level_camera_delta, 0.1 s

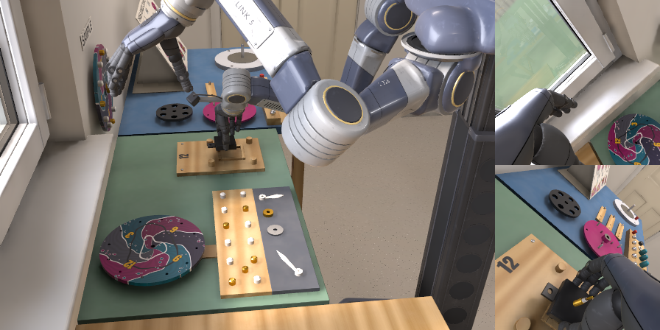R -69 706 1288, -2 100 3, -19 -3 98, 51, tips 16 12 124, 21 77 125, 4 77 125, -13 77 122, -27 73 109. L -164 365 858, 0 100 0, 100 0 -5, 96, tips 15 12 123, 21 -106 124, 4 -106 125, -13 -107 122, -28 -104 102. Base. Camera 760, 0 52 85, 100 1 0

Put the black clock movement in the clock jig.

R514507509500511499485t500523496i500488498m500492498r500497499l500500500 L500500500500500500500 B500500500
